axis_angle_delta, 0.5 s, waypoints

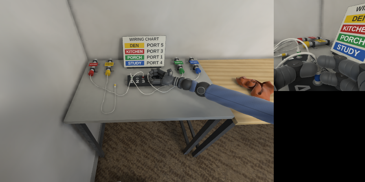R 817 -46 66, 42 91 -7, 91 -42 -5, 1, tips 0 -14 158, 15 5 159, -15 12 160. Camera 134 -2 620, 68 4 -73, 6 -100 0

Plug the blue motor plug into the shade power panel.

position: 0.0 -0.1 -0.3; rotation: 0.56 0.09 -0.82 0.1; gripper: 2.7; thumb: 0.0 -1.2 0.1; index: 0.0 1.7 0.1; middle: 0.0 1.2 0.0
